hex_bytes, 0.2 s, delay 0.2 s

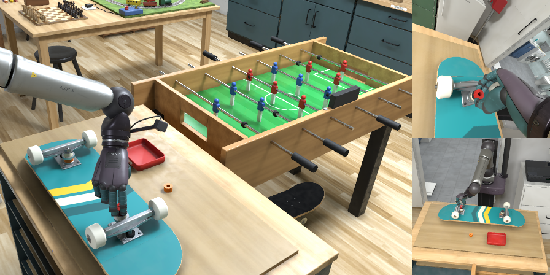R -159 661 764, 0 100 0, 3 0 -100, 18, tips 15 29 124, 24 63 125, 6 62 125, -10 40 61, -21 39 55. Camera 774, 3 52 85, 100 -6 0

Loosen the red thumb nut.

8007F68017F980B2F7F817FF8157F97F37EF7FE7FF7F28008018057EF7FE80D7EF
